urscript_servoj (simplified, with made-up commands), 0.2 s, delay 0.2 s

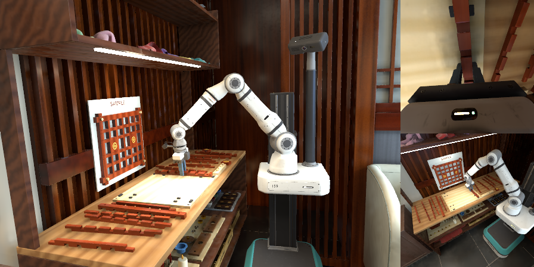R joints 72 34 101 -12 50 30, 192 -515 21, -17 1 -99, -98 7 17, 23. Torso joints 401. Base. Camera 1608 -41 455, -96 -25 -15, -24 97 -5
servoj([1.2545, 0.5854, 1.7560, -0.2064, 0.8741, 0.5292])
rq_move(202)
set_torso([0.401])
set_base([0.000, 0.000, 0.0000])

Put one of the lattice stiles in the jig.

servoj([1.3207, 0.5635, 1.8068, -0.0119, 0.7690, 0.3316])
rq_move(167)
set_base([0.000, 0.000, 0.0001])
